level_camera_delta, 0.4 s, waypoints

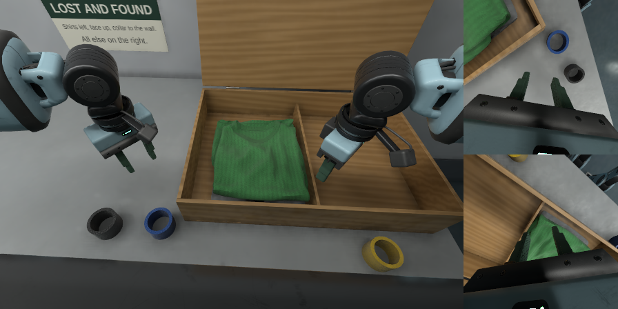R 212 383 265, 0 100 1, -73 1 -68, 44. L -206 385 290, 1 100 0, -73 0 -68, 44. Base. Head 3 52. Camera 587, 0 78 62, 100 0 0

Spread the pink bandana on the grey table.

R500500500 L500500500 B502545501
